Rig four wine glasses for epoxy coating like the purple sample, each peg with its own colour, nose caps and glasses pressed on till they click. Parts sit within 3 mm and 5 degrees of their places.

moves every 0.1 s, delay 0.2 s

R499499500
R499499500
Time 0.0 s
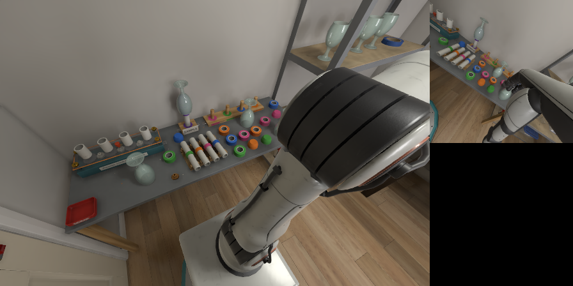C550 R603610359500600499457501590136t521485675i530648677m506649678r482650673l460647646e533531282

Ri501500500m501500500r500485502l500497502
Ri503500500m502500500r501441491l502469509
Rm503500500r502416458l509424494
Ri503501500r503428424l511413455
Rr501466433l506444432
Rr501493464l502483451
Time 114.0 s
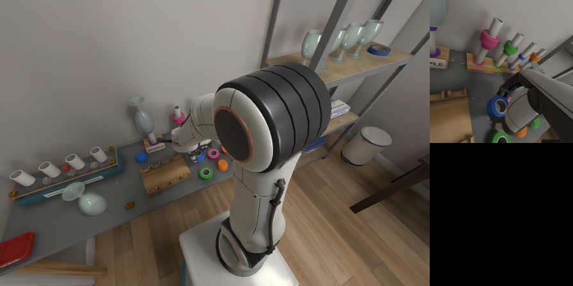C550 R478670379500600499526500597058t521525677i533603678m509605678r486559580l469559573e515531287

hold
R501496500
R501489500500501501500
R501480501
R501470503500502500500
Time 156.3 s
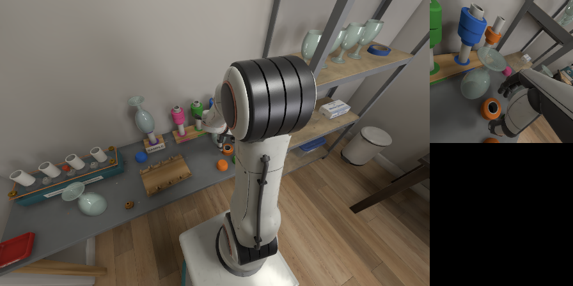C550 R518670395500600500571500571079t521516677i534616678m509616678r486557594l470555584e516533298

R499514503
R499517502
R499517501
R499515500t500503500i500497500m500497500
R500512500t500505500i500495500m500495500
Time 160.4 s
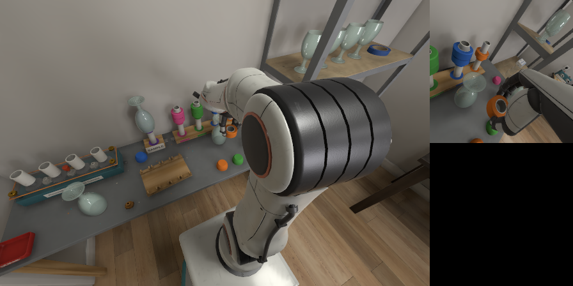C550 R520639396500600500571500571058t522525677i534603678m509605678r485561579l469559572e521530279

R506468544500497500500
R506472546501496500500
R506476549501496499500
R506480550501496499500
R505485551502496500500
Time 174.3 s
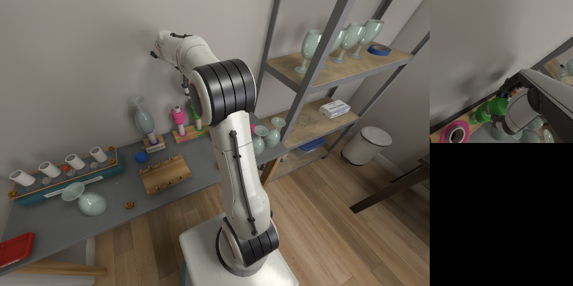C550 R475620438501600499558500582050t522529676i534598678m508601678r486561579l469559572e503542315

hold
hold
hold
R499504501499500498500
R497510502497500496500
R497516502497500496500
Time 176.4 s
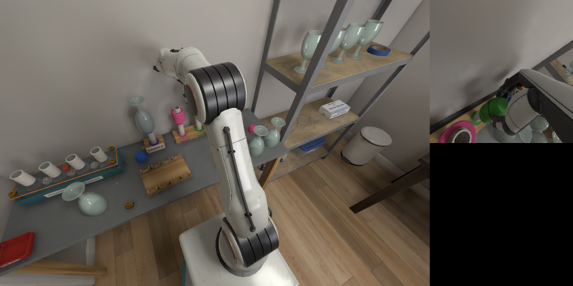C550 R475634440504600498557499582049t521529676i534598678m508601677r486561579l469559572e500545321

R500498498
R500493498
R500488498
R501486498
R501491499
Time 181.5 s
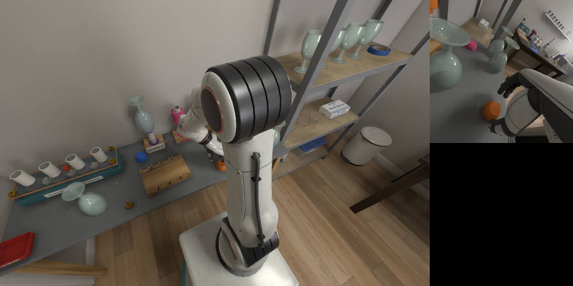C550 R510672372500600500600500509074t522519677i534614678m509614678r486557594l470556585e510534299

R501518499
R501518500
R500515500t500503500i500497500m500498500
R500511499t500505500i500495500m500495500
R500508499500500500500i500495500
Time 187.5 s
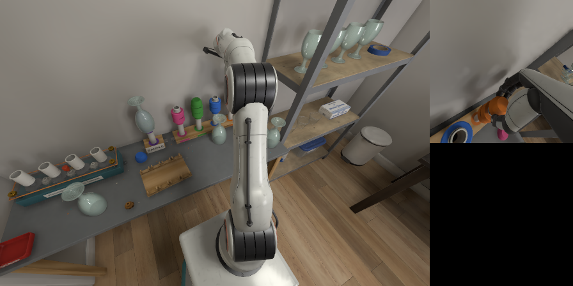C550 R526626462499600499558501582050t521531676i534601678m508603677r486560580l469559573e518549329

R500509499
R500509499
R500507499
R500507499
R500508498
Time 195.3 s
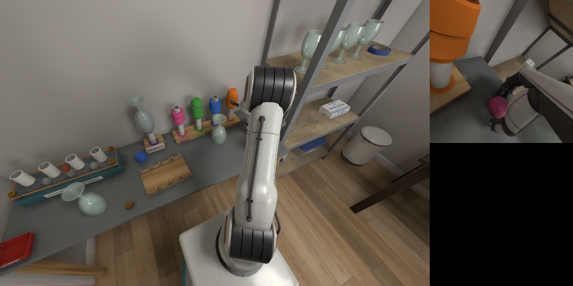C550 R561683439500600500570500571066t522522677i534609678m509610678r486557594l470556585e530552333

Rt500504500i500495500m500496500
Rt500504500i500495500m500496500
Rt500499500i500499500m500496500
Rt500499500m501500500
R500498499t501518497i499492498m500494498r500500498l500500498
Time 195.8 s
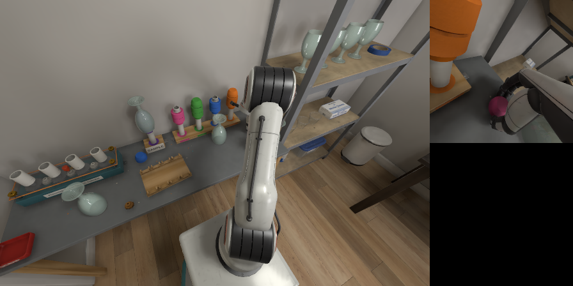C550 R561684438500600500570500571055t521527677i534603678m508604678r486557594l470556585e530552334

R500493499t503537491i498483496m500486496r500500496l501500496
R500487499t504548485i498476494m499479493r500500496
R500480499m499479493r500500496l501501496
R500475499t504546485i497474493m499477492r500500496l501501496
R500476499r500500496
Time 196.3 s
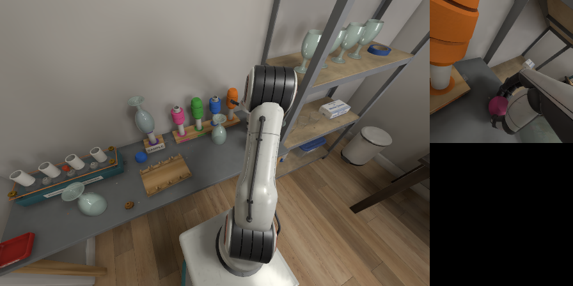C550 R561680438500600500570500571051t521530676i534602678m509603677r486557590l470556581e530551332

R500483499r500501496l500501497
R500491499t505546485r500501496l500501497
hold
Rm500478493r499501496l500501497
hold
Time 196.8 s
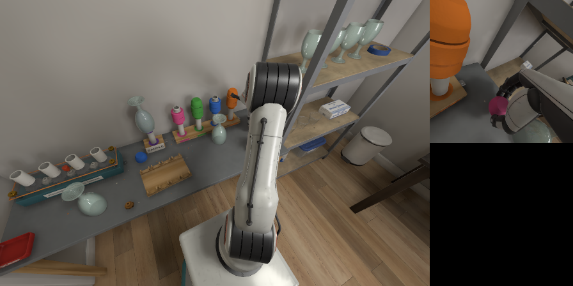C550 R561672438500600500570500571051t521530677i534601678m508602677r487558584l470558576e529548328

R499498499
R499492499r500502499l500501498
R499485499
R497475499
R494468499499499500500r499502499
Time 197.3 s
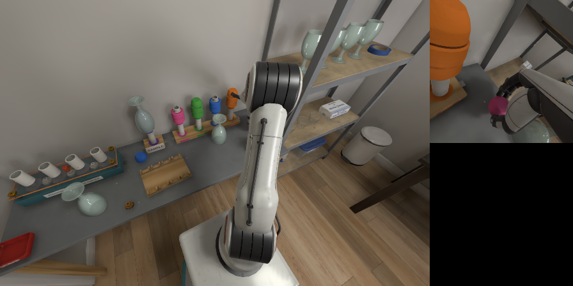C550 R561670438500600500570500571051t521530677i534601678m509602677r486559580l469559573e529547327

R488459498
R481454497500498500500
R474454496500498500500
R468457496499498500500
R462463495499498500500
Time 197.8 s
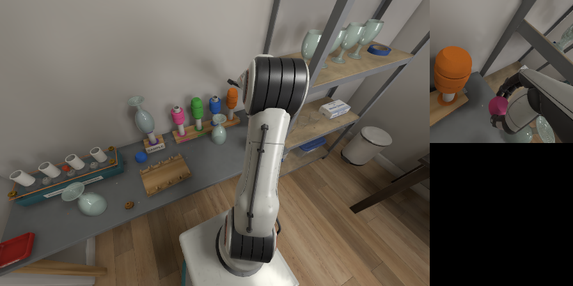C550 R554650438500600501569499572051t521530677i534601678m509602677r485561579l469559572e527541319

R459467495499498501500
R456470495499498501500
R454474494499497500500
R451477494
R450479494500498501500
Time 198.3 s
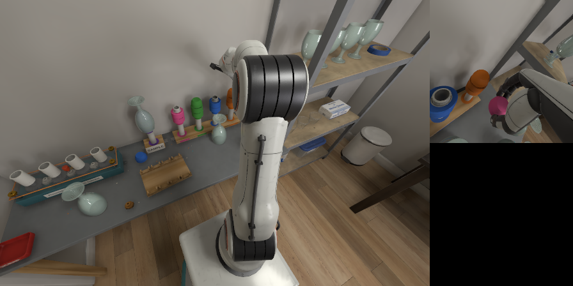C550 R533631436500600500566500575051t521530677i534601678m509602677r485561579l469559572e521537309

R449483494499497501500
R449485493499497501500
R449487494
R448489494500498501500
R448492494500497501500
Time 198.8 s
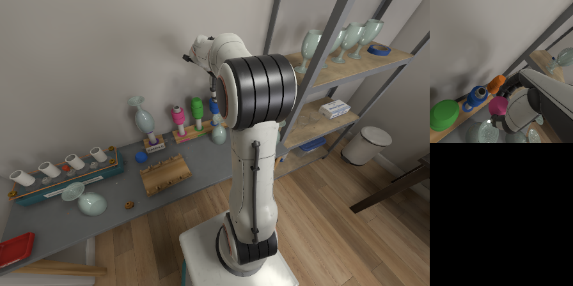C550 R506621433501600500563500577051t521530677i534601678m509602677r485561579l469559572e515536306

R449493493499497500500
R448495493499498501500
R448496494500498501500
R449498494500498501500
R451500493500498501500
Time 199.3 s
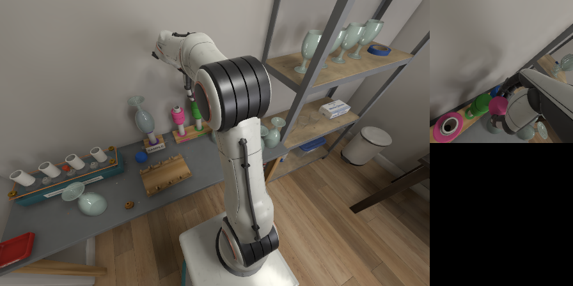C550 R477617430501600500560500580051t521530677i534601678m509602677r485561579l469559572e507538308

R457502494500498501500
R466503495
R476505497
R485505498500499501500
R494503499t506547484m499478492
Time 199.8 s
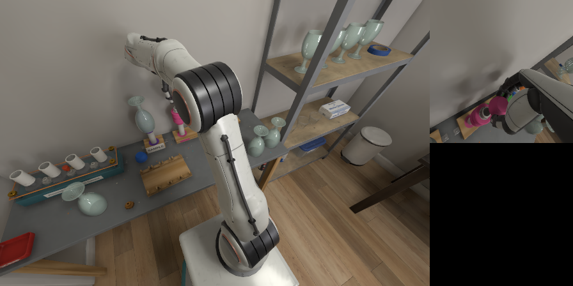C550 R453618427500600500558499581051t521530677i534601678m509602677r485561579l469559572e497542312

hold
hold
R501499499
hold
hold
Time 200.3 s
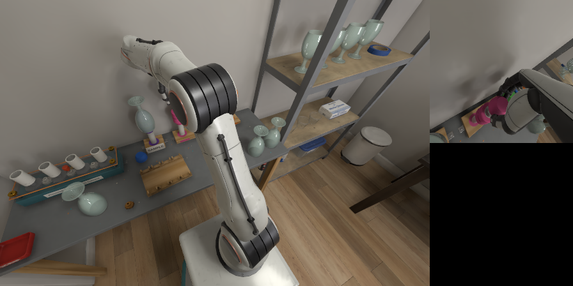C550 R450620427500600500558500582051t522530677i534602678m509602677r485561579l469559572e495543313

R502500499
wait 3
R501504500499500501500
R501510500498500502500
R501515500498500501500
R501516500
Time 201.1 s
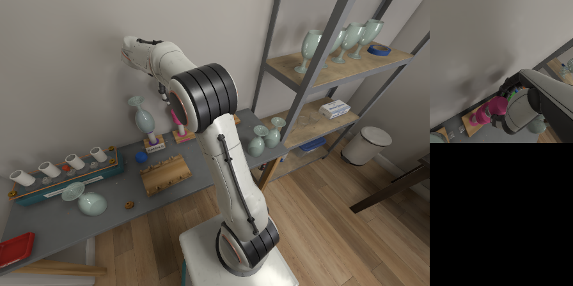C550 R450621427499600500558501582051t522530677i534602678m509602677r485561579l469559572e495543313

R501514499
R501511499
R501509499
R501510499
R501509500
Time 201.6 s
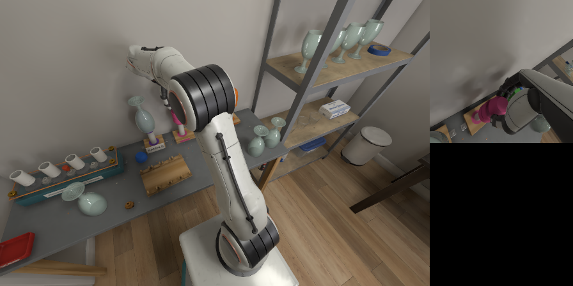C550 R450629427498600498558503582051t522530677i534602678m509602677r485561579l469559572e495544315

R501508499
R501507499t504546485
R501508499
R501510499
R501512498
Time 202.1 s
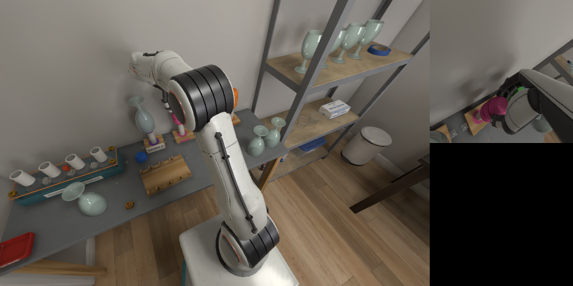C550 R450633427498600498558502582051t522530677i534602678m509602677r485561579l469559572e494545316

hold
hold
R501508498
R501503498
R501498498
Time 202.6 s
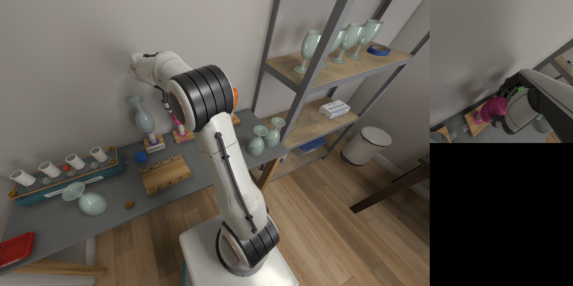C550 R450633428498600499557502582051t522530677i534601678m509602677r485561579l469559572e494545316

R501493498
R501488499
R501486499
R501491499
hold
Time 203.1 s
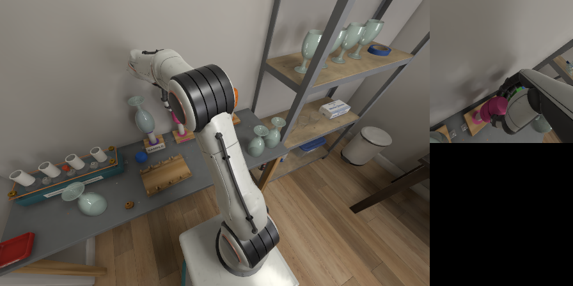C550 R450630427499600499558502582051t522530677i534601678m509602677r485561579l469559572e494544315

hold
hold
R501502499
R501506499t502536490i498482496m500484495
R501507499t501513498i499494499m500494499
R501506499t500499500i500501500m500501500
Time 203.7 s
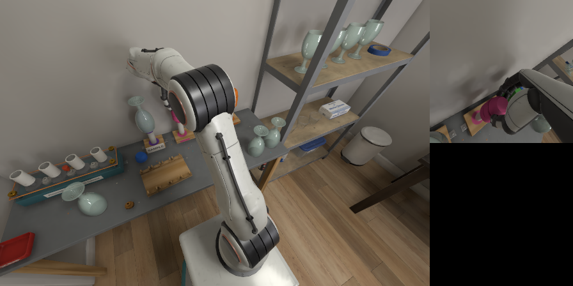C550 R450630427499600499558502582051t522530677i534601678m509602677r485561579l469559572e494544315

Rt500499500i500501500
Rt500499500i500502500m500502500
Rt500499500i500502500m500502500
Rt500494500i500506500m500506500r500499502l500499502
Rt500490499i500510500m500511500
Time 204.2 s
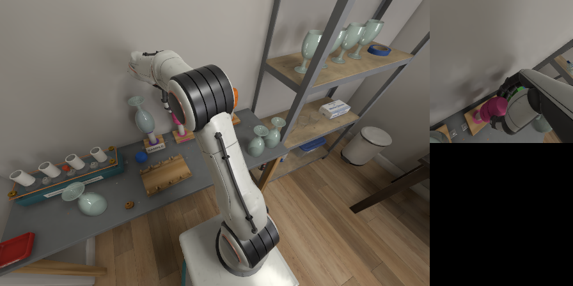C550 R450633427499600498558502582056t522527677i534603678m509604677r485561579l469559572e494545315

Rt499493499i500507500m500509500r500497508l500499506
R501494499t499498500m500504500r500498505l501497509
R501486499m500499500r501496506
R502478498r500499507l501500504
R503473494500502500500t500502500m500498500r500500507l501500504
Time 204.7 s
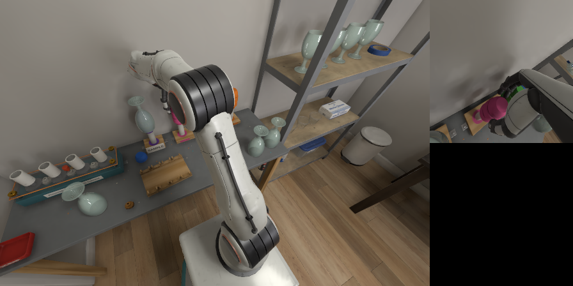C550 R450632427498600498558503582074t522519676i534613678m509615678r486558586l469557578e494544315

R505471485501505500500t500501500r500500503l501500502
R505471475502507501500r500500502
R502473464502510501500r500500501l501499501
R497479457501512500500
R488493454501513500500
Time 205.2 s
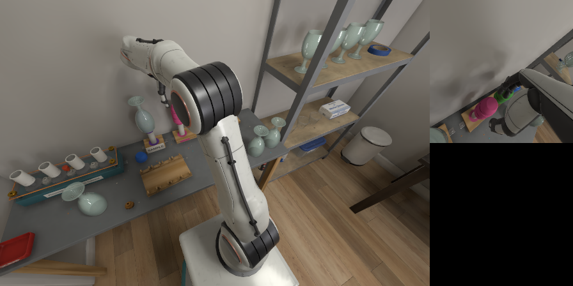C550 R452618421497600500563502578071t521520677i534613678m509612678r486557593l470556584e497540309

R481505454502514500500
R475517457502515500500
R472524462501515500500
R471531467501515501500
R469534471502516501500
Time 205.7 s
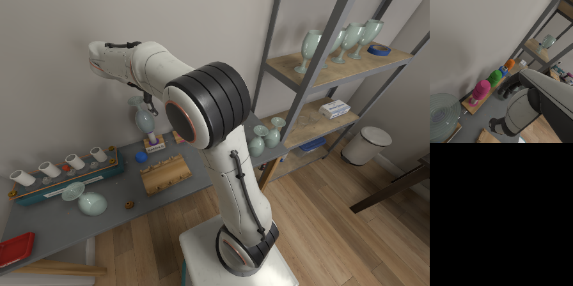C550 R444616398496600507580499559071t521520677i534613678m509612678r486557594l470555585e497537300

R469537475502516501500
R468538479501516501500
R468539483501515501500
R468541487502515502500
R469541491503515502500
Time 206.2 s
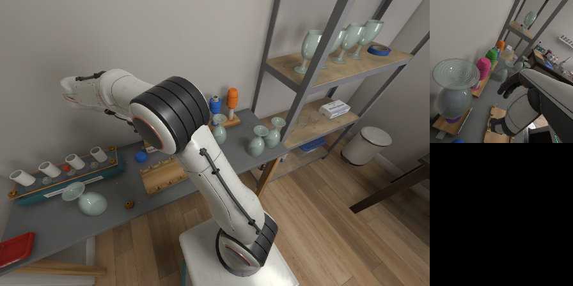C550 R427634384498599513595498533071t521520677i534613678m509612678r486557594l470555585e481545304

R468542494502514502500
R468542499502513502500
R470540503502512502500
R474535507502510502500
R480528509501507502500
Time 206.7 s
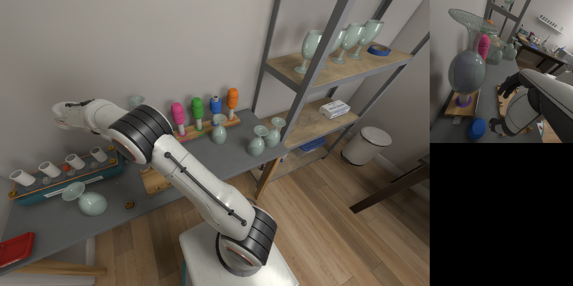C550 R409656380501598518600498505071t521520677i534613678m509612678r486557594l470555585e461566311

R486520508501505502500
R491514507501503502500
R495506504
hold
hold
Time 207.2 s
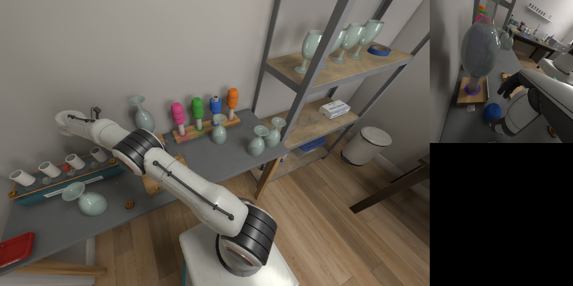C550 R399670384503598520600499491071t521520677i534613678m509612678r486557594l470555585e451588317

hold
hold
hold
R502499501
hold
hold
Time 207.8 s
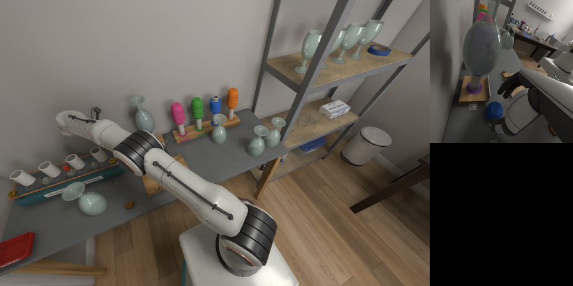C550 R398671384502598521600500491071t521520677i534613678m509612678r486557594l470555585e451588318

hold
R502503499
R502509498
R502515498
R503517499
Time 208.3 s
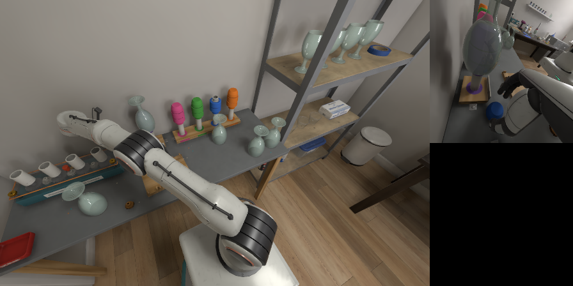C550 R398672385502598521600500491071t521520677i534613678m509612678r486557594l470555585e451589318

R502516500
R501514499500500500500t500503500i500497500m500498500
R501511499t500505500i500495500m500496500
R502509499m500496500
Rt500505500i500495500m500496500
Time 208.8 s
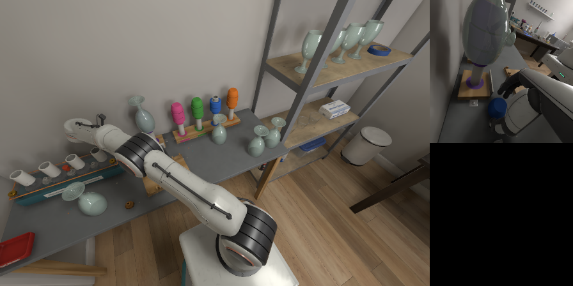C550 R399681384502598521600500491068t521522677i534611678m509611678r486557594l470555585e450592318

R501500500t500504500i500495500m500496500
Rt500504500i500495500m500496500
Rt500504500i500495500m500496500
Rt500499500i500495500m500496500
Rt500508499i499497500r500500499l500500499
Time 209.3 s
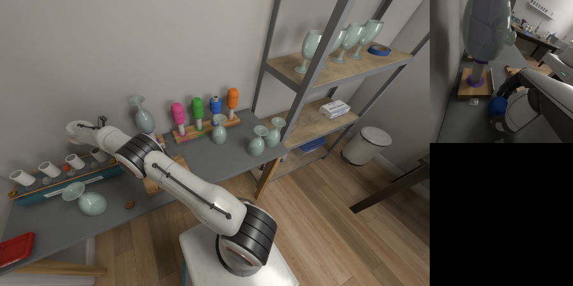C550 R399683384502598521600500491055t522528677i534603678m509605678r486557594l470555585e449593318

Rt502526494i498489498m500490497r500501497l500501497
R501498499t503544487i497482495m500483494r500500496l501500496
R501494499t504547485i498478494m499479493r500500496l501501496
R501487500t504547484i497475493m499477492r500500496l501501496
R501479500t504546485r500500496l501501496
R502475500r500501496
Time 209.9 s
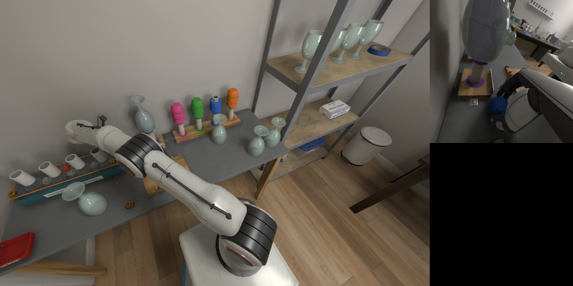C550 R399681384502598521600500491050t522531676i534602678m508603678r486557590l470556581e450592318

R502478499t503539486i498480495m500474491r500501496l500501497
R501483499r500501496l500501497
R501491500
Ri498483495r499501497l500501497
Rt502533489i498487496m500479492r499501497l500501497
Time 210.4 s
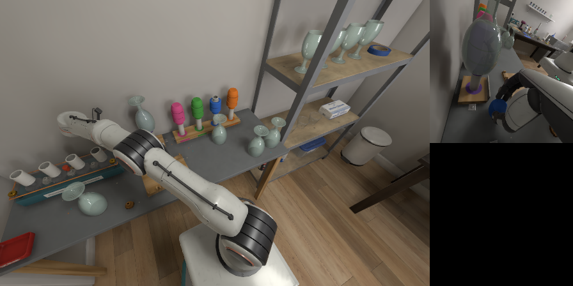C550 R398671384502598521600500491037t522538675i534593677m508600678r487558583l470558575e451588318

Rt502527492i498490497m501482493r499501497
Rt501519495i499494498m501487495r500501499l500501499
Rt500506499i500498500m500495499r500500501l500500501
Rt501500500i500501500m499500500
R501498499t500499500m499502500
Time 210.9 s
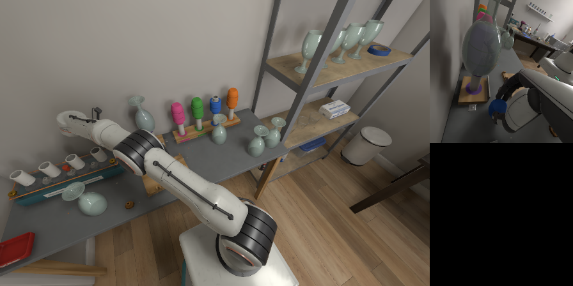C550 R399671384502598521600500491038t521537676i534593677m508600678r486559580l469559572e451588318

Rt500496500i500504500m500504500r500500502l501499501
Rt500490501i500510501m501509500r500500505l500500504
Rt500486501i500516501m501512500r500499505l501498507
Rt500487501i500514501r500499509l500499505
Ri500509500m501505500l500500504
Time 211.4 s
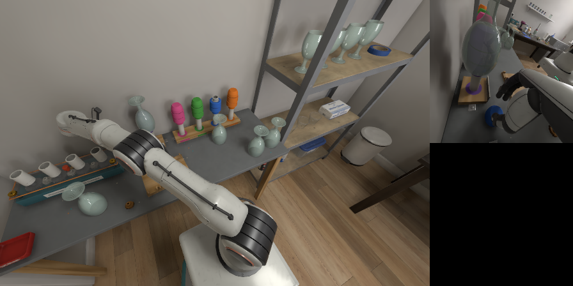C550 R398671384502598521600500491050t522532676i534600678m508606678r486558584l469558576e451588318

Rm501500500r500500506l500500502
Rl500500502
R501500500
R500503499l501499502
R498508498
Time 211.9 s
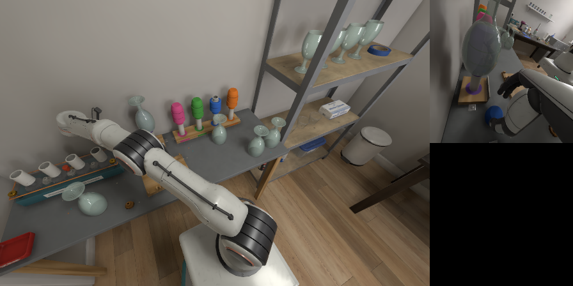C550 R398671384502598521600500491070t521521677i534612678m509613678r486557593l469557582e451588318

R495513497
R494517497l500499501
R497518498
R500516500t500503500i500497500m500497500
R501512500t500505500i500495500m500494500l501500501
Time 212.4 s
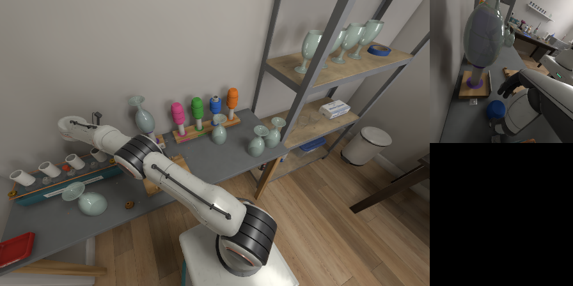C550 R396678383502598521600499491070t521521677i534612678m509613678r486557593l469556584e449594318

R501508500t500505500
R502504499t500505500i500495500m500494500
Rt500504500i500495500m500494500
Rt500504500i500495500m500494500
R501499500t500499500i500495500m500499500
